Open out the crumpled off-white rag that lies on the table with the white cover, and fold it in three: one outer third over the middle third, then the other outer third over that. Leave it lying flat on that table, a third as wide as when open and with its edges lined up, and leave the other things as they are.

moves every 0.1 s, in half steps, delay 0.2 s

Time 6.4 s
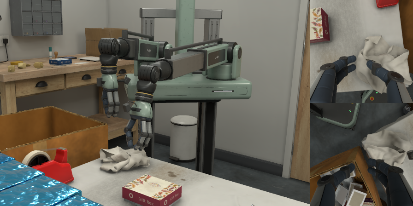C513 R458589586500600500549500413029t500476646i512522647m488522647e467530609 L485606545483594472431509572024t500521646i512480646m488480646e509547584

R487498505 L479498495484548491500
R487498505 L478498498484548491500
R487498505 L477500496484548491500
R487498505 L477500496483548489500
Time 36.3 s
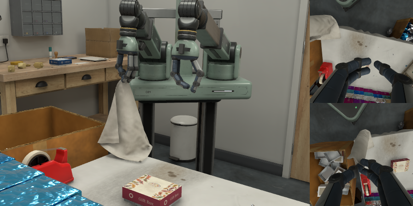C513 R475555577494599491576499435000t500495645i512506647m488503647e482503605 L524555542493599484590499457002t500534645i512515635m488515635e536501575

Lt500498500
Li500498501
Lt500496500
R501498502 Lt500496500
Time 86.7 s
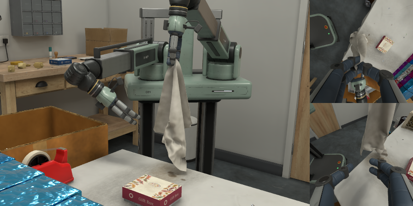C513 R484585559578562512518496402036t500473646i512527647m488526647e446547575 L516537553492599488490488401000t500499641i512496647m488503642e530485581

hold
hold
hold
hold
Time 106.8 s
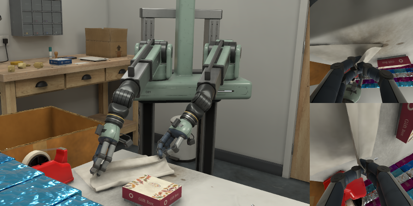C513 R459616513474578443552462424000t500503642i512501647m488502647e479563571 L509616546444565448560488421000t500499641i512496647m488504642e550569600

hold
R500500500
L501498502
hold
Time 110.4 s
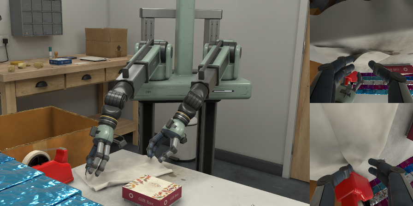C513 R454618519477580444554463424032t500475645i512524646m488524646e474565577 L504618552448570450569499427032t500525645i512476646m488477647e545570605

R484482520523494496500 L484482520562426521500
R487484518522498495500 L486484519561420519500
R488484516519498494500 L488484516560418517500
R488484516521500493500 L486484517560416517500
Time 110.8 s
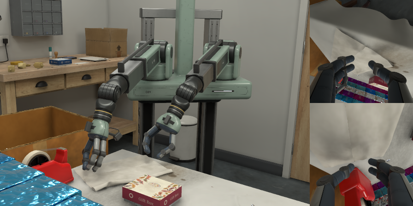C513 R451616522480587455557472423032t500475645i512524646m488524646e470559574 L502616556456579458587527460032t500525645i512476646m488476647e539563604

R488488516521498493500 L487484514557416517500
R489490517521498493500 L486490517552412512500
R489492517520498491500 L485492515548410508500
R489496517520498491500 L486496517544406506500
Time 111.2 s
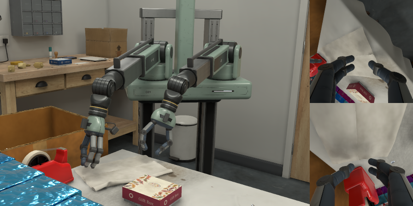C513 R449614525484592465556479420032t500475645i512524646m488524646e466555571 L500614558466588467591540513032t500525645i512476646m488476647e532557601

R489498517520498491500 L484496516541406505500
R486498517520498491500 L485496518541404505500
R486496517520498491500 L486498517540404503500
R488498516519500492500 L486500517538404502500
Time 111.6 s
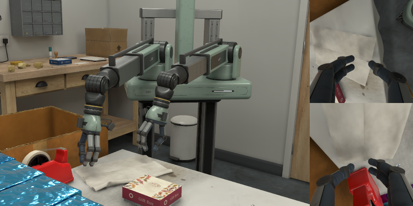C513 R448614528489596475557486419032t500475645i512524646m488524646e462553567 L498613561478594475570533564032t500525645i512476646m488476647e524553599

R490502515519500492500 L487504514532402501500
R490506515519500492500 L487506514528402496500
R488508516519500492500 L488508516524400494500
R488510516517500493500 L488508516522400495500
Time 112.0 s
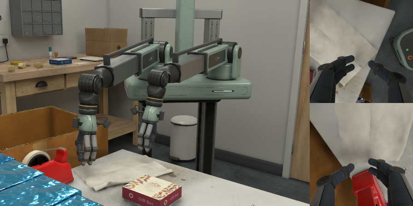C513 R446614531494599485556491418032t500475645i512524646m488524646e458551564 L496614564488598485526517595032t500525645i512476646m488476647e517552595

R488510516517500493500 L490510515521402493500
R492508514515500494500 L491508512518416495500
R494506510511500494500 L491506509515432494500
R495504507509500495500 L495504507511448496500
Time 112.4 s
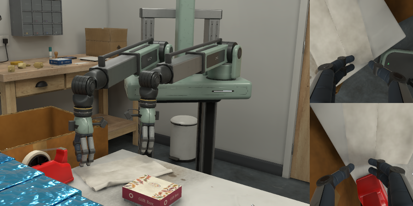C513 R444616533498600495556497417032t500475645i512524646m488524646e454552561 L494616566497600494473505596032t500525645i512476646m488476647e510552592

R497502506 L497502506508462498500
hold
L501500502503488501500
hold
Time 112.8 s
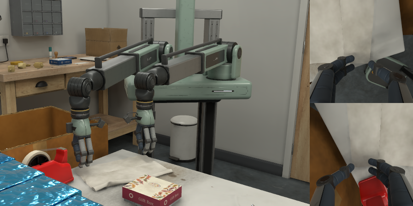C513 R443617534500600499556499417032t500475645i512524646m488524646e451553559 L493617568500600500446500584032t500525645i512476646m488476647e506553589

L502498499500498500500
hold
hold
R499508503500502500500t500505500i500496500m500496500 L499508503500502500500t500495500i500505500m500505500
R497516506500504500500 L497518504500504500500
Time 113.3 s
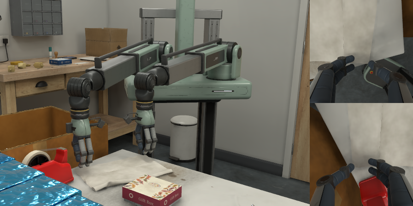C513 R443617535500600500556500417032t500475645i512524646m488524646e451553559 L493617568500600500444500583032t500525645i512476646m488476647e506553588

R495524507i500496500 L497526504500506500500
R495524507500506500500t500502499i500499500m500499500 L497526504500506500500t500497499
R495524507t500509497i500494499m500494499 L497522504500506500500t500491497i500506498m500506498
R497520506500506500500t500503499i500498500m500499500 L497518504t500497499i500502499m500502499
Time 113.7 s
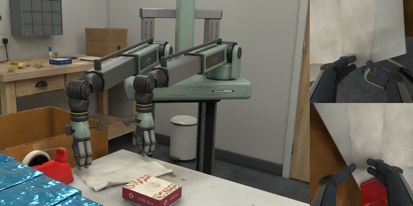C513 R442620535500600500555499416024t500480645i512520646m488521646e450555559 L492620568500600500445500584023t500520645i512480646m488481647e506555589

R498512505t500508497i500494498m500494498 L499512503t500495499i500504499m500504499
Rt500496502i500501501m500501501 Lt500504502i500498501m500497501
Rm500501501
Lm500497501
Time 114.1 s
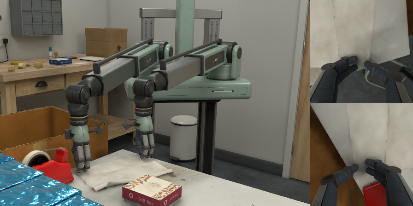C513 R441623536500600500552499415013t500486643i512516645m488517645e450558560 L492623568500600500447500585014t500515644i512484645m488484645e505558589

Rt500496501i500502501 Li500498501
Ri500502501 Lt500502500i500498501
Rt500496501 L500500500
R502502499m500501501 L500502500t500502500i500498501
R502504499i500503501 L500504500t500501500
Rt500497501 Li500497501
L500506500
hold
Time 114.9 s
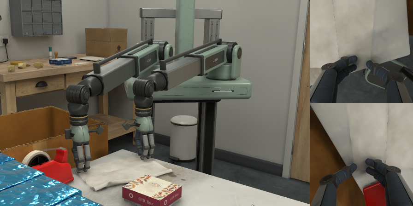C513 R441623536500600499552499415020t500481645i512517646m488518647e450558560 L492623568500600500447500585021t500520645i512483646m488482646e505558589

Rm500502500 Lt500500501i500497502
Ri500504501 Li500496502
Rm500503501
Li500496502
hold
Rt500496502i500504501
Rt500503501i500497500m500496500 Lt500495500i500503501m500505500
Rt500504500i500496500m500495500 Li500504501
Rt500505500i500495500m500495500 Lt500494500i500505500
R502506499t500505500i500495500m500495500 L501506502t500494500i500505500m500505500
Rt500505500i500495500m500495500 Lt500495500i500505500m500505500
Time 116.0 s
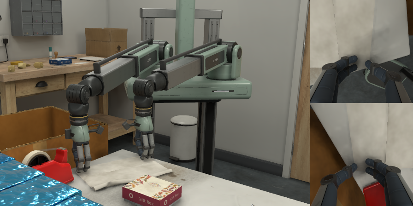C513 R441623536500600500552500415017t500483646i512517647m488516647e450559560 L492623568500600500447500585015t500516646i512483647m488484647e505558589

Rt500505500i500495500m500495500 Lt500495500i500505500
Rt500505500i500495500m500495500 L502506499t500495500i500505500m500505500
Rt500504500i500495500m500495500 Lt500495500i500504500m500505500
Rt500504500i500495500m500495500 Lt500495500i500504500m500505500
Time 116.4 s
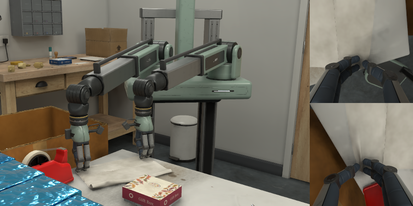C513 R441623536500600500552499415005t500489645i512511646m488510647e450559560 L492623569500600500447500585004t500510646i512489646m488490647e505558589

Rt500504500i500495500m500495500 Lt500495500i500504500m500505500
Rt500504500i500495500m500495500 Lt500495500i500504500m500505500
Rt500499500i500495500m500495500 Li500505500m500506500
Rt500502499i500498499m500497499 Li500505500
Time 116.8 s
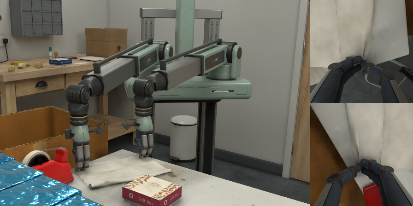C513 R441623536500600499552499415000t500493645i512506647m488506647e450559560 L492623569500600500447500585000t500506646i512494646m488494647e505558589

Rt500506498i500495498m500495498 L503506496t500496498i500502499m500504498
R501506502t500508497m500495497 Lt500492497i500505498m500506497
Ri500495498 Lt500490496i500506497m500507497
hold
Lt500493497i500505498
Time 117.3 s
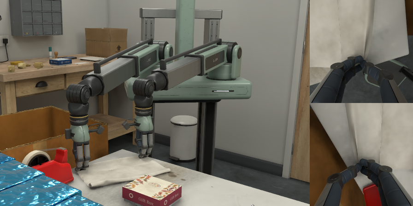C513 R441623536500600499552499415000t500493646i512504647m488504647e450558560 L492623569500600500447500585000t500505646i512495647m488497647e505558589

hold
hold
hold
L500506500
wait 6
R502500499t500514493i500489495m500488495 L503502501t500487493i500510495m500511494
R502496499t500525486i500481490m500480490 L502498499t500477485i500518490m500519489
R502490499t500532478i500475484m500473484 L502492499t500470478i500525485m500526484
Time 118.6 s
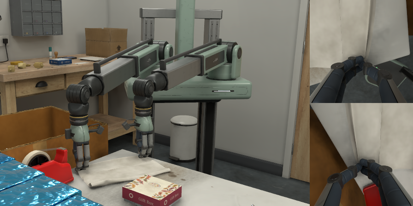C513 R441623536500600499552499415000t500493646i512504647m488505647e450558560 L492623568500600500447500585000t500501645i512497646m488498647e505558589

R502484499t500531478i500475484 L502486499t500471478
R502480499 L502480499
R504478498i500476485 L504478498t500478482i500519488m500518488
R503478496 L505478497t500481485i500515490m500515490
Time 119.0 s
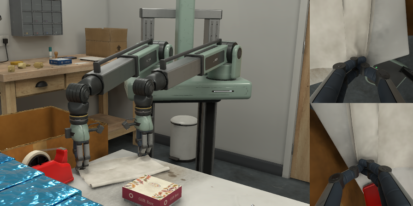C513 R441621536500600500552499415000t500497644i512502646m488503647e450558560 L492622568500600500447500585000t500491640i512505642m488508642e505558589

R504480495 L505480497
Lt500484487
L502492499t500517507i500490505m500487505
R503496501
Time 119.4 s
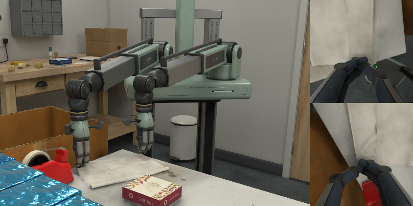C513 R442618536500600500552499415000t500497644i512502646m488503647e450555560 L492619568500600500447500585000t500488638i512506642m488509641e506555589

hold
Lm500490504
Li500491503
hold
Lt500514506
Li500491504m500489504
hold
Lm500489505
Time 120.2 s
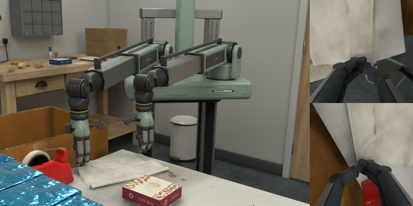C513 R442618536500600500552499415000t500497644i512502646m488503647e450554559 L492618568500600500447500585000t500492638i512504643m488506642e506554589

Lt500514506i500490504
hold
Lt500515506i500490505m500488505
Li500489505
hold
Lm500487506
Lt500514506i500488505
hold
Lt500515505
hold
Li500488506
Li500487506
Lt500514505
Lt500514505
hold
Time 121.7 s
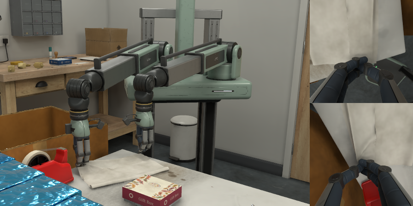C513 R442618536500600500552499415000t500497644i512502646m488503647e450554559 L492618568500600500447500585000t500496637i512507643m488508642e506554589

Lt500514505
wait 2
Lt500513505i500486507m500485507
Lt500513504i500486506
hold
Lt500513504m500485507
Lt500512504i500486507m500485507
Lt500511504i500486507m500486507
Lt500512504i500485507m500485507
Lt500510504i500486506m500486507
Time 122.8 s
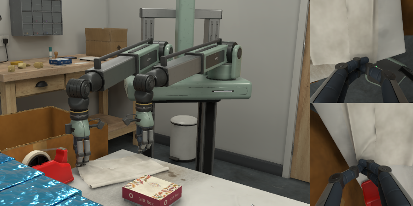C513 R442618536500600500552499415000t500497644i512502646m488503647e450554559 L492618568500600500447500585000t500498636i512509642m488510641e506554589

Lt500510504
Lt500517506i500484507m500483507
Lt500557509i500486506m500486506
Lt500572506
Lm500486506
Lt500534498i500494502m500494502
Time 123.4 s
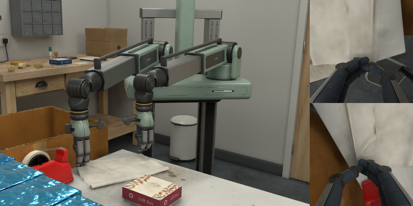C513 R442618536500600500552499415000t500497644i512502646m488503647e450554559 L492618568500600500447500585000t500513641i512507643m488508643e506554589

Lt500492500i500509494m500509494
Lt500468501i500520487m500520487
Lt500462500i500522486m500522486
Lt500507498i500490505m500489505
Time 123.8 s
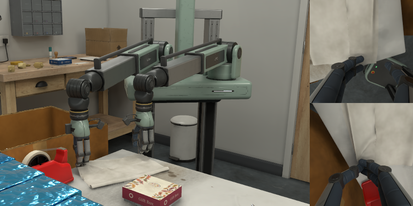C513 R442618536500600500552499415000t500497644i512502646m488503647e450554559 L492618568500600500447500585041t500560645i512501645m488502644e506554589

Lt500509499m500482510
Lt500500499i500482510
Lt500496499
Lt500496500
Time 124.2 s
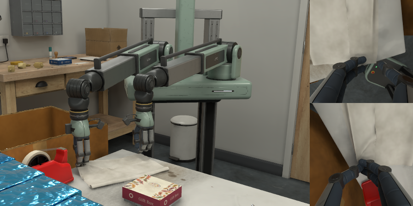C513 R442618536500600500552499415000t500497644i512502646m488503647e450554559 L492618568500600500447500585033t500550645i512500645m488500645e506554589

Lt500496500m500499500
hold
Lt500495501i500500499m500501500
Lt500495501
Lt500495501
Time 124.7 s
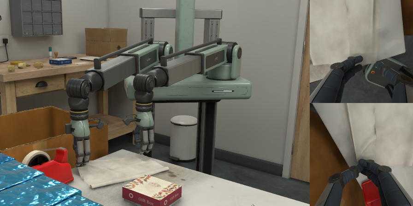C513 R442618536500600500552499415000t500497644i512502646m488503647e450554559 L492618568500600500447500585028t500541645i512496647m488495647e506554589

Lt500495500
Lt500495500i500500501
Lt500495500
Lt500495500
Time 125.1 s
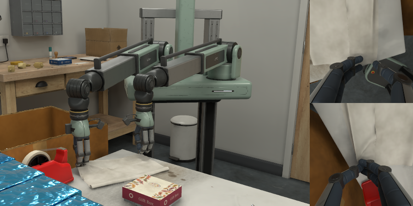C513 R442618536500600500552499415000t500497644i512502646m488503647e450554559 L492618568500600500447500585022t500535646i512496646m488496647e506554589

Lt500495500
Lt500495500
Lt500495500
Lt500495500
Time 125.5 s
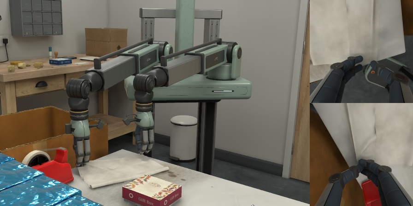C513 R442618536500600500552499415000t500497644i512502646m488503647e450554559 L492618568500600500447500585016t500529646i512496647m488496647e506554589

Lt500495500
Lt500495500
Lt500495500
Lt500495500
